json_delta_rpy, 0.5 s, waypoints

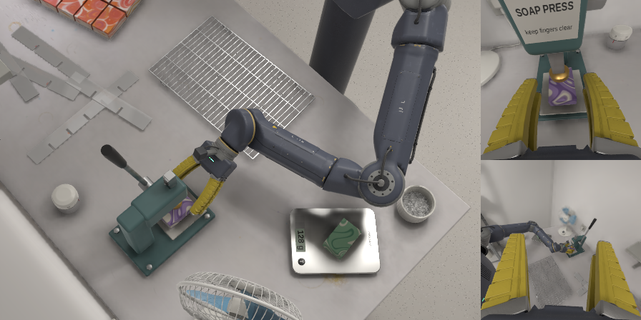R 406 -120 647, 31 91 -28, 95 -31 3, 110. L 719 279 73, 87 18 -45, 21 -98 0, 77. Camera 899 764 1488, -23 -32 -92, -85 52 3

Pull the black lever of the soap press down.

{"right": {"position": {"x": 0.2, "y": 0.0, "z": 0.0}}, "left": {"position": {"x": -41.0, "y": -24.2, "z": 92.8}, "rotation": {"roll": 0.0, "pitch": -0.1, "yaw": -0.1}, "grip": 0.55}}
